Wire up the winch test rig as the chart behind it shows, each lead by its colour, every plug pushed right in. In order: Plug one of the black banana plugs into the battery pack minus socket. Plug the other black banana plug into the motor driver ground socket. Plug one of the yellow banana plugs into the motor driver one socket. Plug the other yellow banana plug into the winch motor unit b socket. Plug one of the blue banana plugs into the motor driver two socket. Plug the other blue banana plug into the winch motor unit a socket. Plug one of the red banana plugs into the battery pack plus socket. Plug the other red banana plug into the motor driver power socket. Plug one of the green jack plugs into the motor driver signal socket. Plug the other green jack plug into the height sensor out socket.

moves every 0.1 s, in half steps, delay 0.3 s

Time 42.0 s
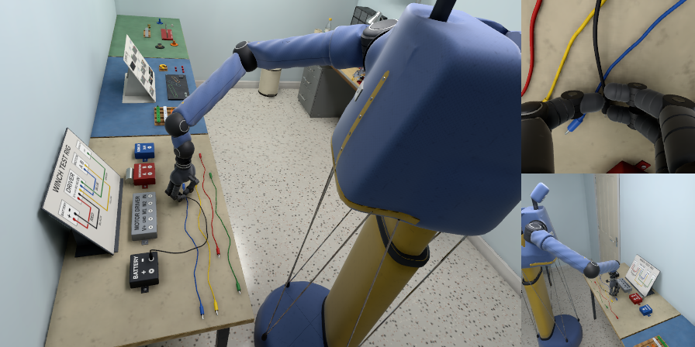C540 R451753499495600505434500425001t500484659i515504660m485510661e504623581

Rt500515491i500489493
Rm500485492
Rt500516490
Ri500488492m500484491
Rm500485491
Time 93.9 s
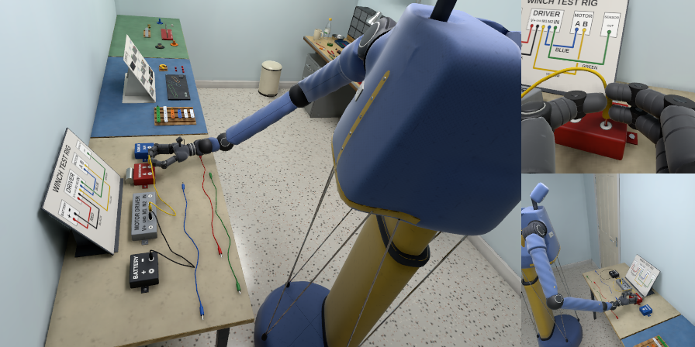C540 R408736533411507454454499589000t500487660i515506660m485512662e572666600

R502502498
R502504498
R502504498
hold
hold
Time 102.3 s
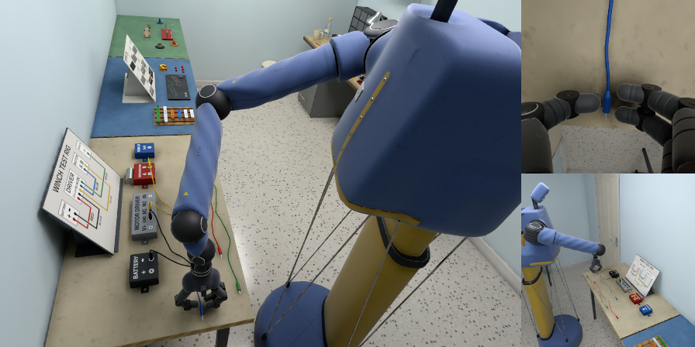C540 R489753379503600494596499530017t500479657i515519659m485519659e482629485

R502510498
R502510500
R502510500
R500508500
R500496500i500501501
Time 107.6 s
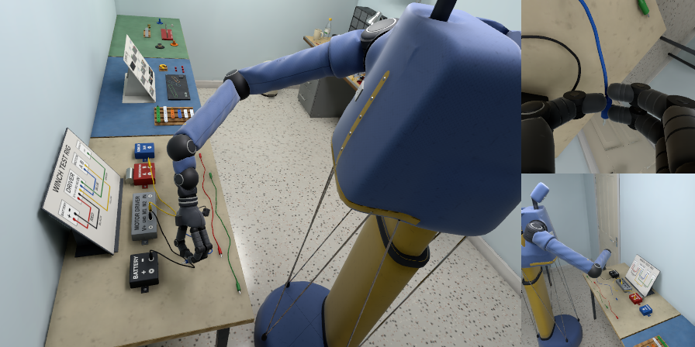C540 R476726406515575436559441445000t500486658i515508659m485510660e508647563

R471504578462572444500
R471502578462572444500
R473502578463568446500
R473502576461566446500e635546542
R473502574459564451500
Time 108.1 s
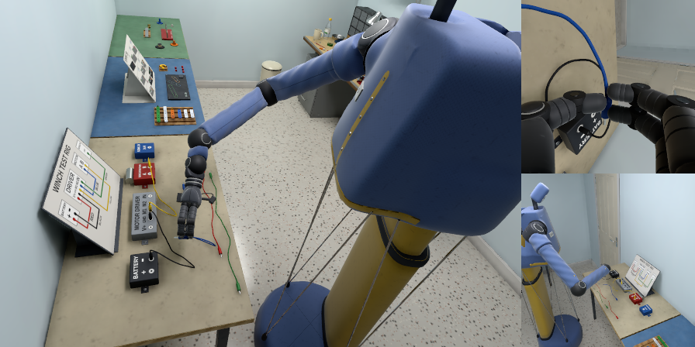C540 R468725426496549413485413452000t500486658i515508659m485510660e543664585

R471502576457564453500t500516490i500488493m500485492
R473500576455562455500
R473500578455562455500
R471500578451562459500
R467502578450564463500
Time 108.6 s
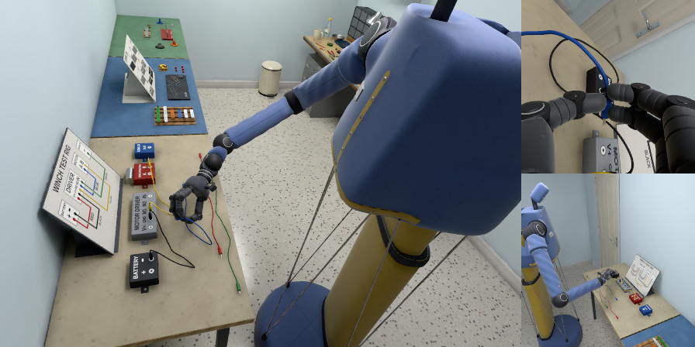C540 R459725446462527412433426507000t500486659i515508659m485510661e575675592

R463504579446564467500e613556447
R459506579446562471500e598558430
R445514580451554479500
R433522576457546485500
R421532551471532492500
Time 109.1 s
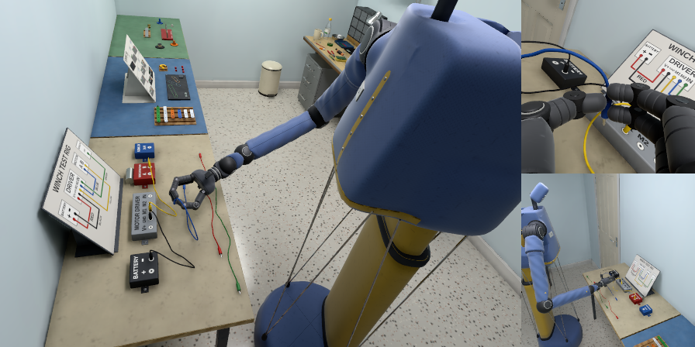C540 R449724466426512433434469568000t500486659i515508659m485510661e602688582

R417542521
R432538496496506500500e447520455
R455528487e458512469
R479514487e479508481
Rt500515490i500489494m500486492e494504492
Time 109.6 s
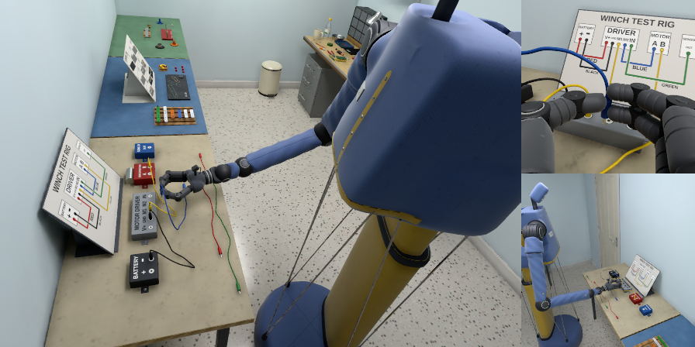C540 R429731480412504453453495588000t500486659i515508659m485510661e600697565

Rt500514492i500490495m500487493
Rt500512493i500492496m500489494
hold
Ri500491495
R500498496
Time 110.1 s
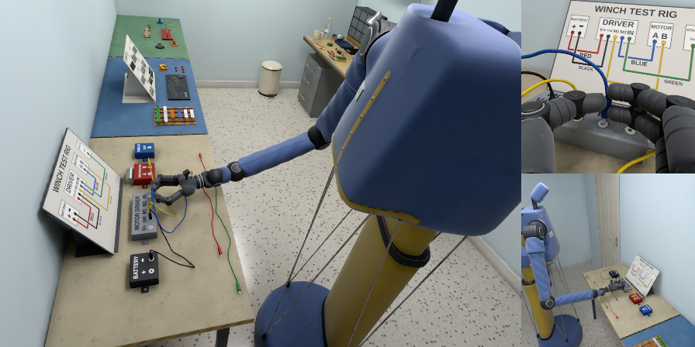C540 R425734479411504454454496589000t500486659i515508660m485510661e597698563

hold
R502498496
hold
hold
hold
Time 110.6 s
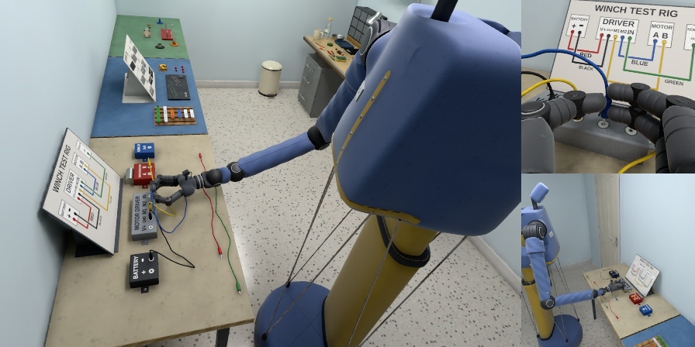C540 R425734478411504454454496589000t500486659i515508660m485510661e597698563

R500498496502500500500
R498500494504500502500
R495502492506500504500
R494504492506500504500
R494502492504502502500
R498502494
R500502496
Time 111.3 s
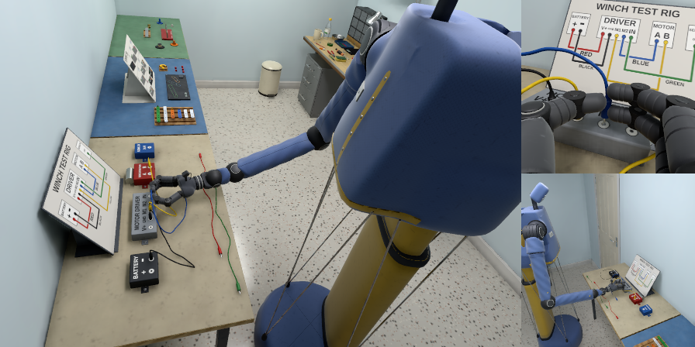C540 R424735477411505454454492588000t500486659i515508660m485510661e595699562

R500502500
R498502500
R500502498
R502502498
R504504498
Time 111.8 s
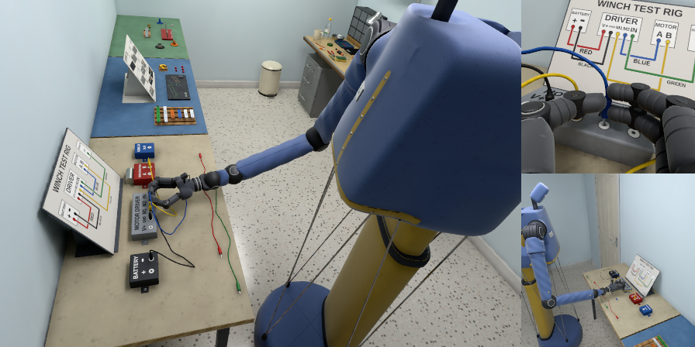C540 R423737477411505455455491589000t500486659i515508660m485510661e595699560

R502504500
Rt500513492m500488493
Rt500514491i500489494m500487493
R502500498t500516490i500488493m500486492
Rt500517489i500487492m500485491
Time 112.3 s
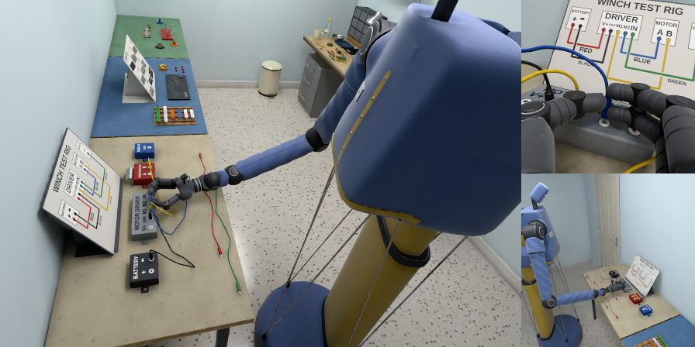C540 R423738477411505455455491589000t500486659i515508660m485510661e595699560

R502502498
R502506500
R504510500
R504512498
R502512498
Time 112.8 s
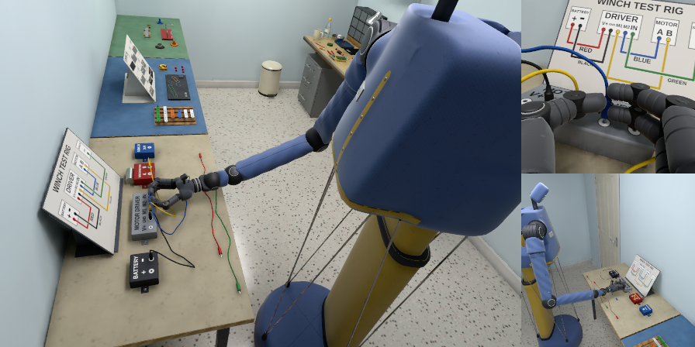C540 R423738477411505455455491589000t500486659i515508660m485510661e595699560

R504514500
R504516500
R504520500
R504520500
hold
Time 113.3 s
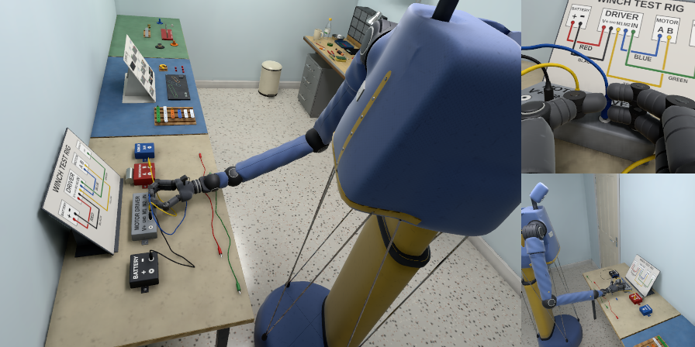C540 R423739477411504455455491589000t500486659i515508660m485510661e594700559

hold
hold
R506508500t500515491i500490494m500487493
R506502500t500506495i500498497m500496496
Rt500497499i500507500m500505499
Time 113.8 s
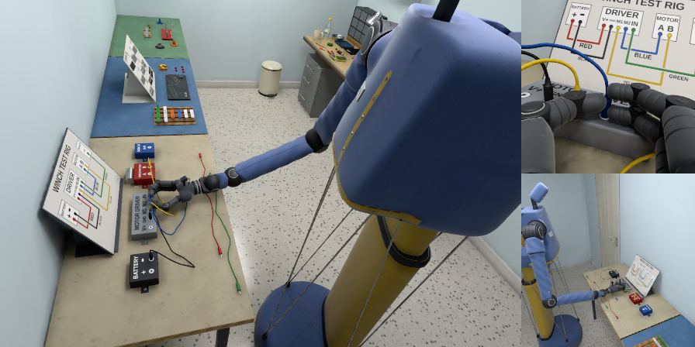C540 R423740477411504455455491589000t500486659i515508660m485510661e594700558

Rt500495500i500509500m500507499
R504500498t500494500i500509501m500508500
Rt500496500i500505500m500507500
Rt500499500
hold
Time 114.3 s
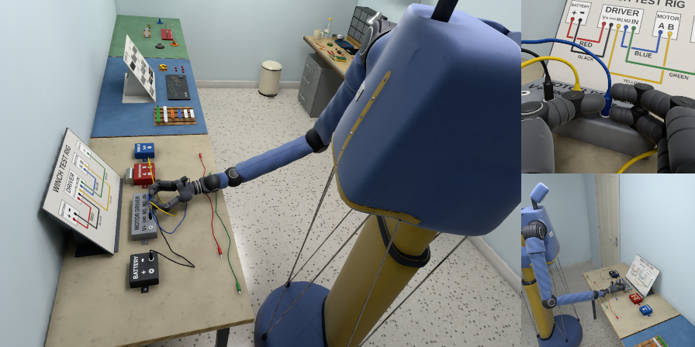C540 R423741477411505455455491589009t500483659i515515660m485515660e595700559

R502496498m500499500
Ri500499500m500498500
hold
hold
R518482507t500495500i500505501m500504501
R537466518500498500500
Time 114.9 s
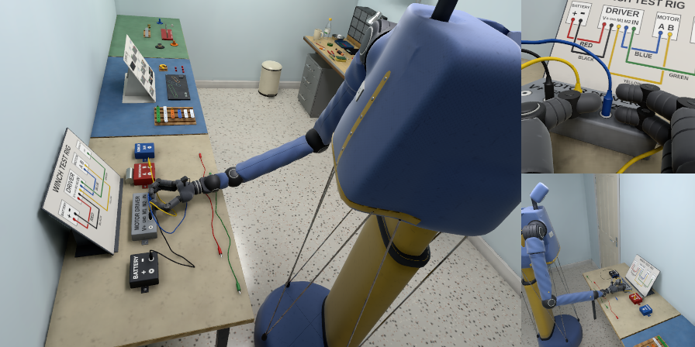C540 R423741477411505455455491589015t500481659i515518660m485518660e595700559

R554452531502490498500i500504500m500504500
R558448536506478496500i500502500
R548456535511464489500e491430617
R532466532515452485500
R524472533523446483500
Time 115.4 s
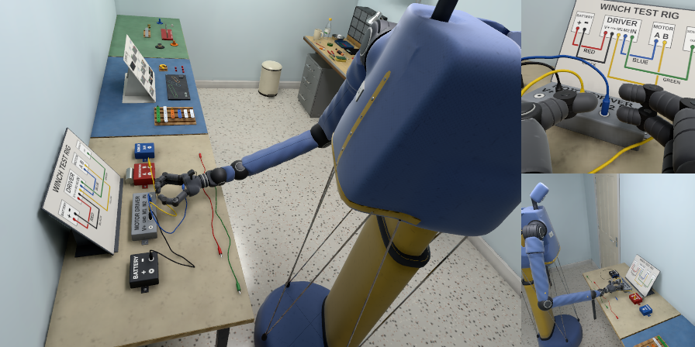C540 R433733482414508449448490585024t500476659i515522660m485522660e602694572

R524476535529446482500
R522478535533448482500
R522482535537452482500
R518486535541458483500
R514490535543460483500
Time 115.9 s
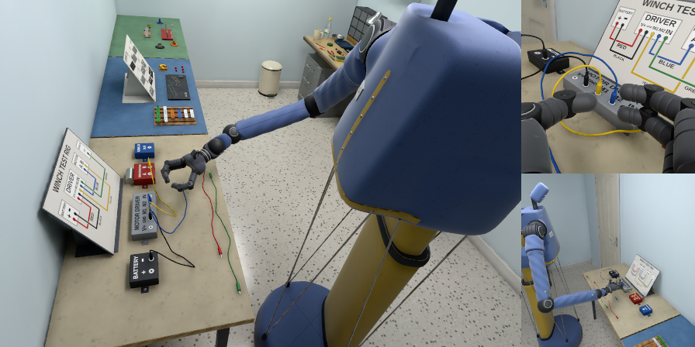C540 R441727491445532423417486554024t500476659i515523660m485523660e586670600

R512494535547462483500
R510498535551466485500
R508504538555468486500
R508510536559470486500
R508514532561472488500
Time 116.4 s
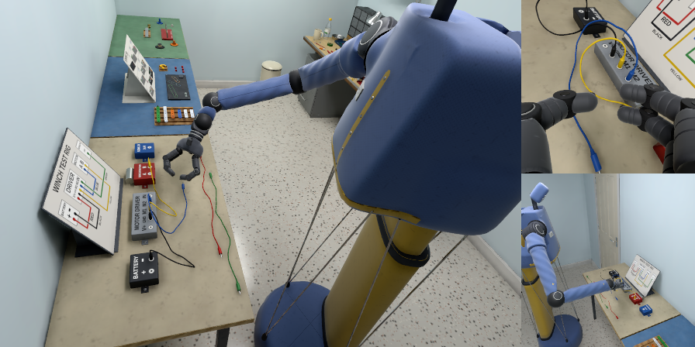C540 R446727501476566429403485519024t500476659i515523660m485523660e563651609

R508520524563476490500
R505526520566480492500e388468445
R505532512566482494500
R503538508564484496500e391482421
R502552504554488497500e401478426
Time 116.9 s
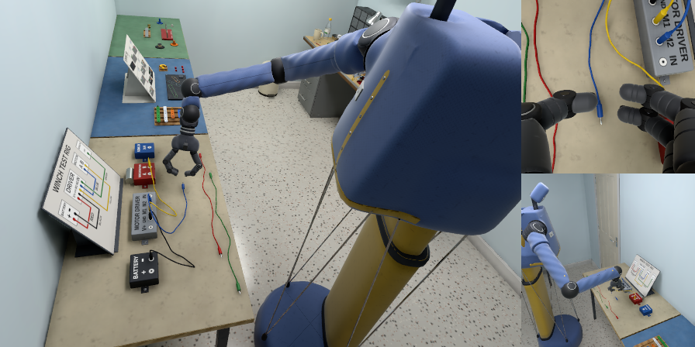C540 R448734510495595468401491490024t500476659i515523660m485523660e538641602

R502560502540492497500e418470441
R502556502522496499500e446474463
R500540500e471480482
R502520502e488490493
hold
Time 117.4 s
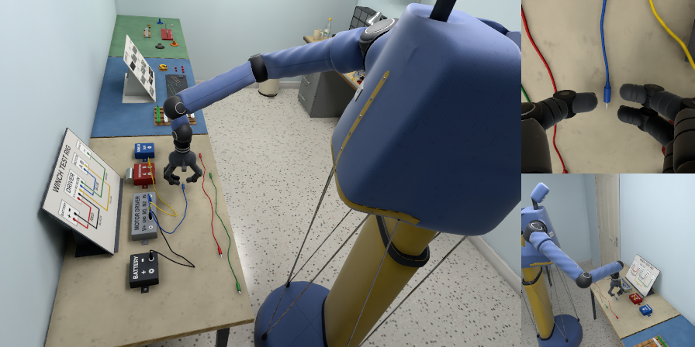C540 R449748513499600506402500479024t500476659i515523660m485523660e517635588

hold
hold
R500498496t500502500
R502502496500498500500t500504498i500497499m500498499e496494500
R502504496500496500500t500501500i500499500m500499500e492486501
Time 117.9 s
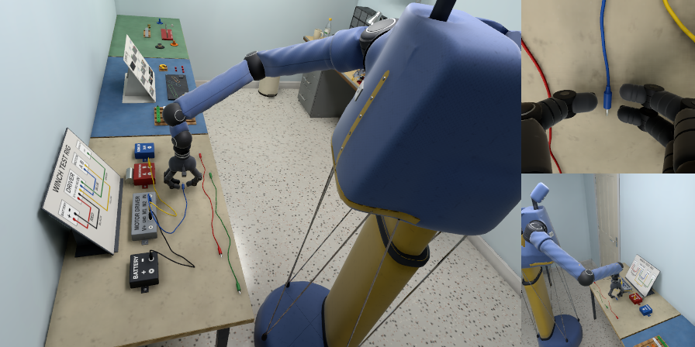C540 R449750513499600507402500479024t500476659i515523660m485523660e515633587

R502506498t500503499i500497499m500497499e490484501
R502506498t500506497i500495498m500495498e492488501
R504508498t500508496i500493497m500493497
R502506498t500498501i500501501m500501501
R502508498t500495503i500503502m500502502
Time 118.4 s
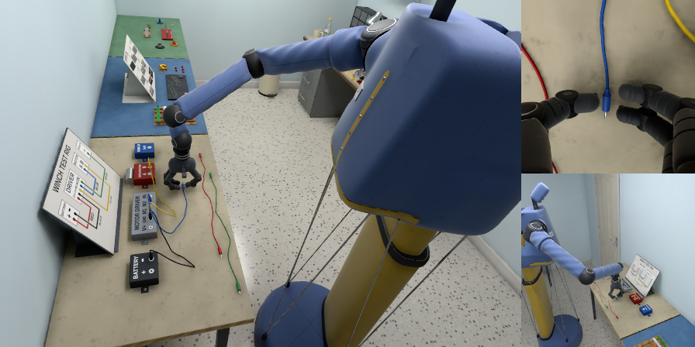C540 R449753513499600507403500478016t500481657i515519659m485520659e513631587

R502508498t500495503
R502508498
R502508498
R502508498
R502506498
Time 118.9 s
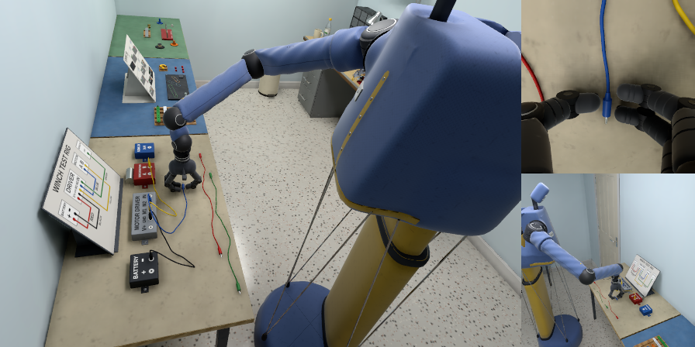C540 R449755513499600507403500478018t500479658i515519660m485519660e513632586

R502496498
hold
Ri500501501
hold
hold
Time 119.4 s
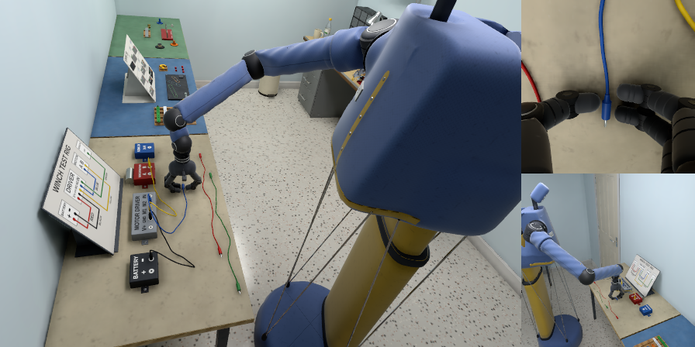C540 R449756513499600507403500478018t500479658i515519660m485519660e514632586

hold
Rt500505500i500495500m500496500
R504498500500498500500
R504498502t500505500i500495500m500495500
Rt500504500i500495500m500495500
Ri500496500m500495500
R502498498t500503500i500496500m500495500
R502500498t500498500i500495500m500501500
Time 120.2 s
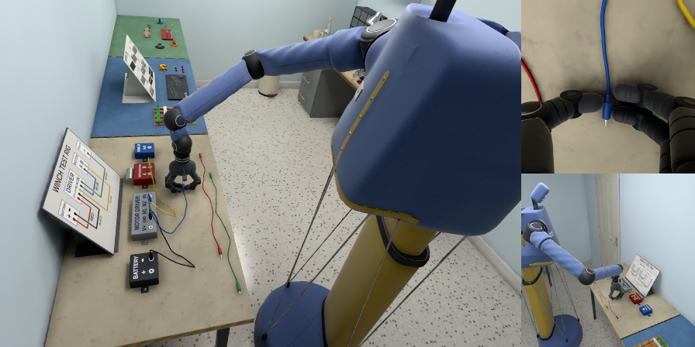C540 R449756513499600506403500477008t500484658i515514660m485515660e514632586

R502502498
Rt500500499i500501500m500499500
Rt500506497i500498498m500495498
R504502500t500512494i500493496m500490495
Rt500516491i500489494m500487493
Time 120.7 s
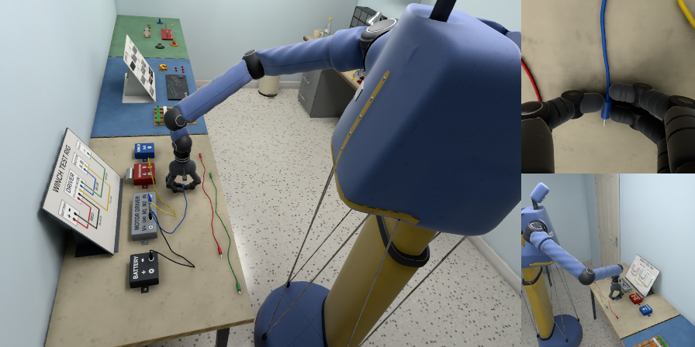C540 R449756513498600506403500477005t500484659i515509660m485513660e514632586

hold
Ri500489494m500487493
Rt500514491i500488494
R502496498
R502490498
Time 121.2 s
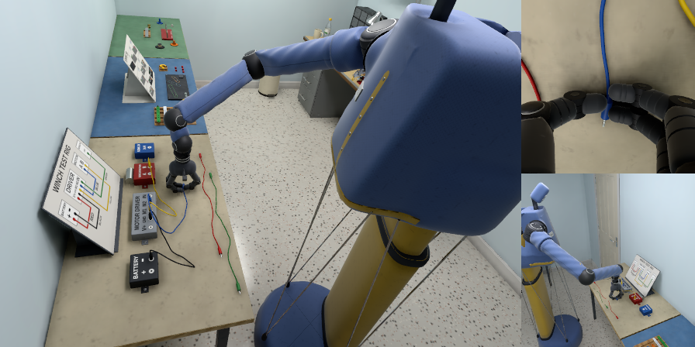C540 R449756513498600506403500477001t500487658i515510659m485511659e514632586

R502484498t500514492
R502472500t500511494i500491496m500490495
R502466498t500510494i500492496e491470509
R502466498t500511493i500491495e485460509
R502472498t500513492i500489494m500488494e486468505
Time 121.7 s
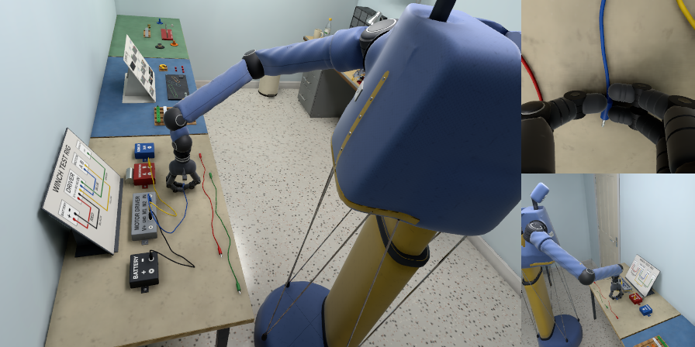C540 R449755513499600507403500477000t500487658i515509659m485511660e514631587

Rt500514491i500488493m500487493e494486502
Rt500515491i500487493
R502498500m500486493
hold
hold
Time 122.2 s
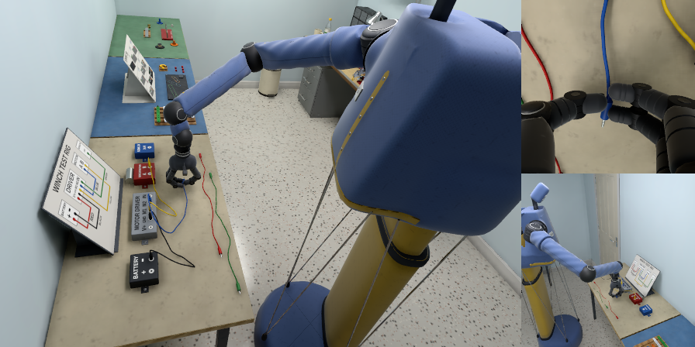C540 R449749513498600506403500477000t500487658i515509660m485511660e511625588

R502472498496500502500
R502450500490504503500e514468535
R500444504472512506500e548468569
R500452506454520509500e592486596
R503460510443526514500e625500610
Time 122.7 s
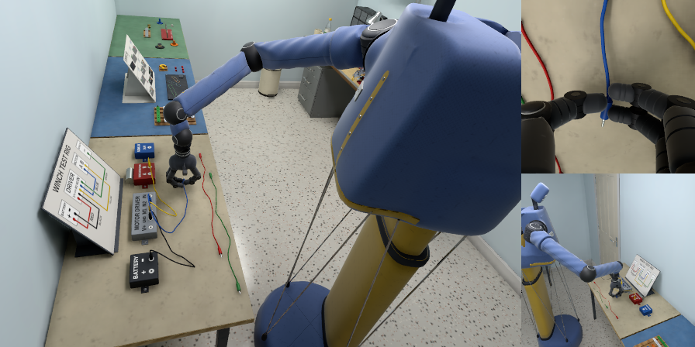C540 R449746513498600505403499477000t500487658i515509660m485511660e513622591

R499460510439530516500
R495462510437532518500
R491462511437534518500
R487466511439538520500
R485468511441540522500
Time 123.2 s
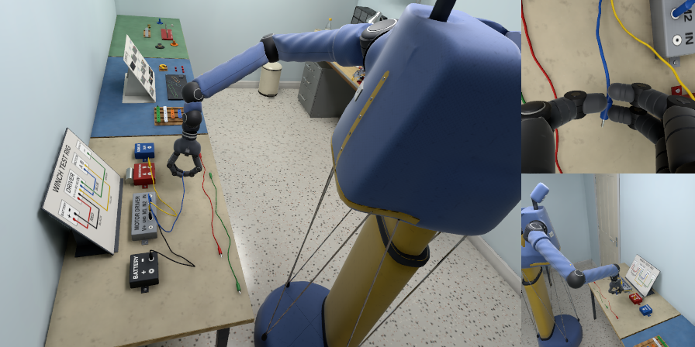C540 R448735514485593466401484502000t500487658i515509660m485510660e541621615

R481476513446542526500e610530533
R479480515448544525500
R477486514451546525500
R473490514456548527500
R471496512460552529500
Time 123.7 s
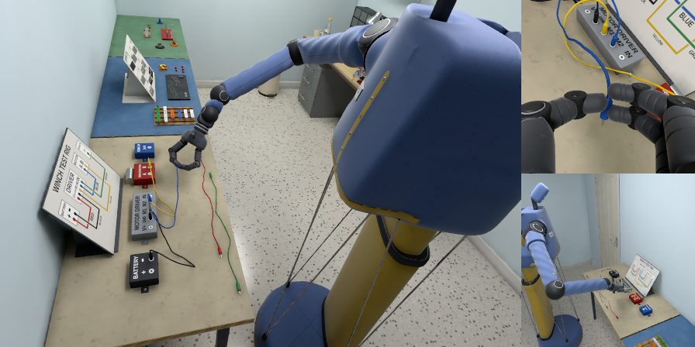C540 R443727516453563438413479544000t500487658i515509660m485510660e568627625

R471502510464556528500t500514491i500489493m500488493
R472506506468558530500t500511493i500490494m500490494e538614437
R470508502472558530500t500509495i500492496m500491496
R468510500480558529500t500507496i500494497m500493497
R468514500486558527500t500505498i500496498m500495498e507634385
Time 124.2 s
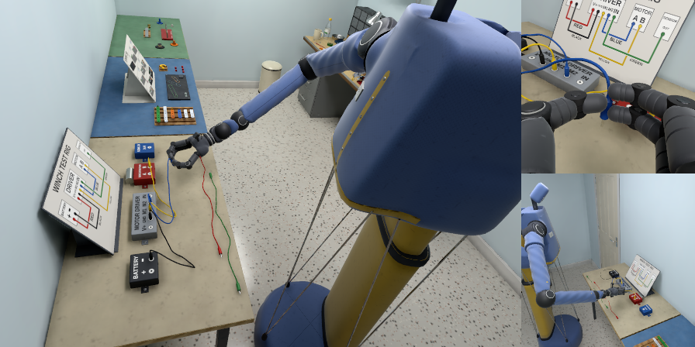C540 R434724520418528450445486583000t500487658i515509660m485510660e582648617

R458522499489550521500t500504498i500497498m500496498
R438532496493534512500
R432536496497518508500
R444532496
R466520498
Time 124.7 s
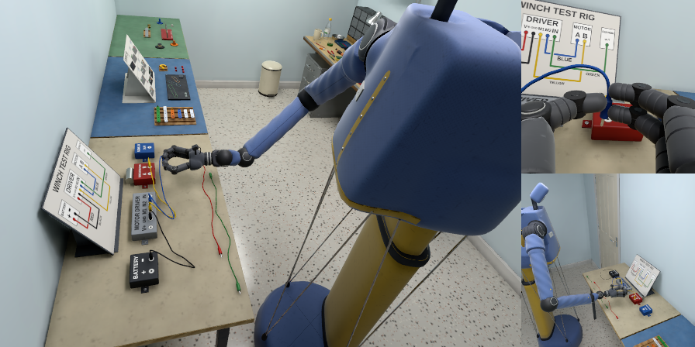C540 R423728522401504488488492599001t500487659i515510661m485511661e581676592

R486506499
hold
hold
hold
hold
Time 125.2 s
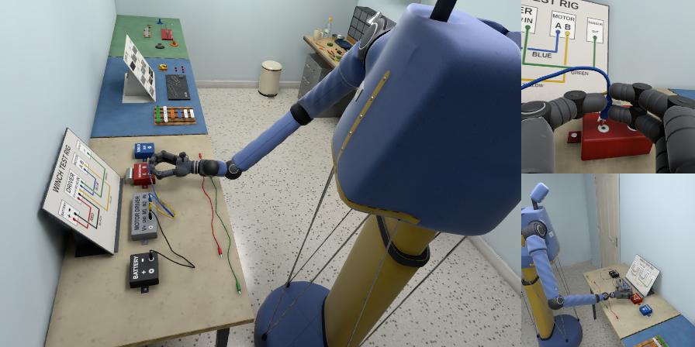C540 R412734522400501493493493600001t500487659i515510661m485511661e576681584

Re509510491
Re527522480
Re536530474
Re538530470
Re536530468
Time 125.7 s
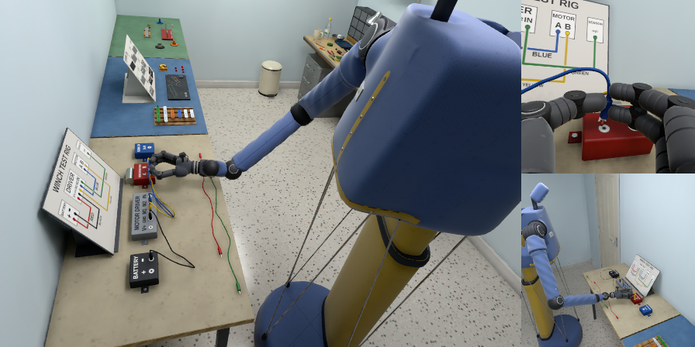C540 R412734521400501493493493600001t500487659i515510661m485511661e578683582

Re536530466
Re530526468
R502496500
hold
hold
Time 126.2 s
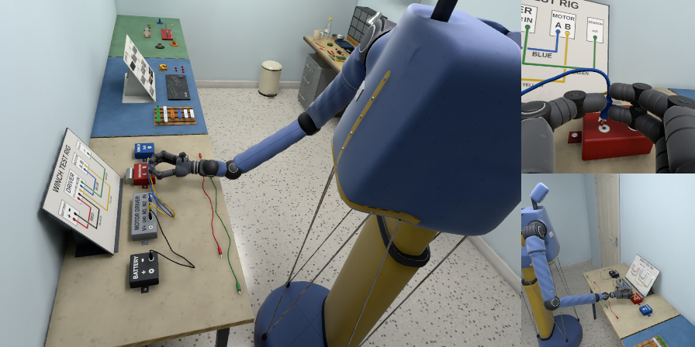C540 R412734521400501493493493600001t500487659i515510661m485511661e588691574

R502498498
hold
hold
R500500498506502500500
R496502496512502499500
R494504496514500499500
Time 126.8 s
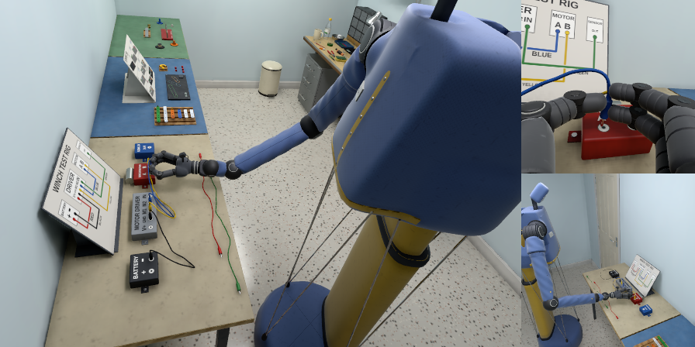C540 R412734521400501493493493600001t500487659i515510661m485511661e588691574

R496504498512500499500
R498504498508500499500
R498502498
R498500498
R498500498
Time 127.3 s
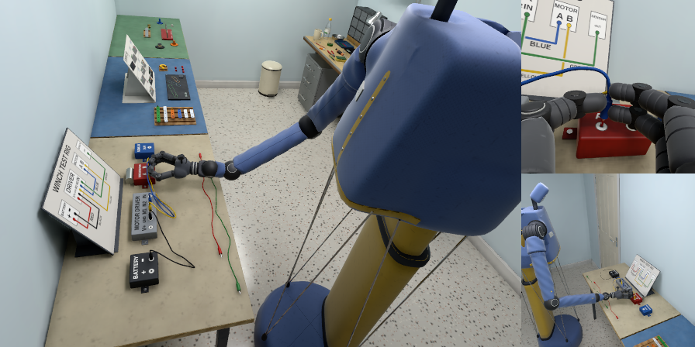C540 R411736521400503494494483598001t500487659i515510661m485511661e586691573

R500502498
R502504498
R504504500
R502504500
hold
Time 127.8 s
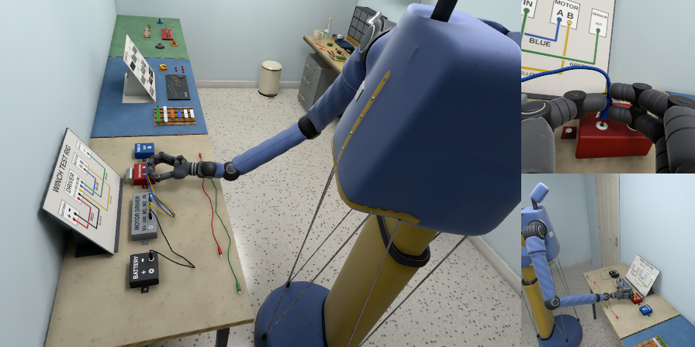C540 R410737521400503494494483598001t500487659i515510661m485511661e586692572

R502500498
hold
hold
R504500498
R506500498
R508500499
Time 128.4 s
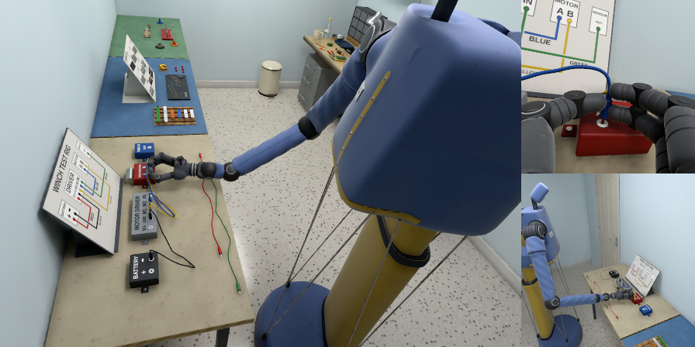C540 R410737521400503494494483598002t500486659i515510661m485511661e586692572

hold
R506498500
hold
Rt500506496i500495497m500495497
hold
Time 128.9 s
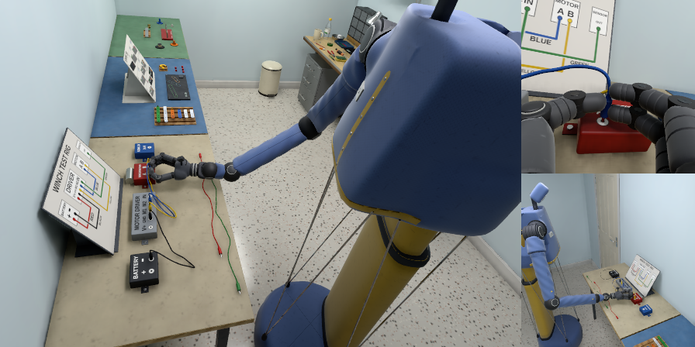C540 R411738521400503494494483598002t500486660i515510661m485511661e587692572

hold
Rt500507495i500494497m500494496
hold
Rt500508495i500493497m500493496
hold
Rt500509495m500492496
Rt500510494i500493496
